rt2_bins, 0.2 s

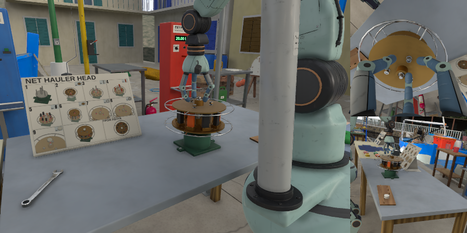R 348 26 218, 3 -6 -100, 90 43 0, 47, tips 0 -39 147, 25 14 147, -24 14 147. Base. Camera -271 539 403, 78 -54 -31, -56 -83 2

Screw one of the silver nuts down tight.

0 128 128 128 128 132 171 208 128 134 128 124 125 128 132 125 128 128 128 128
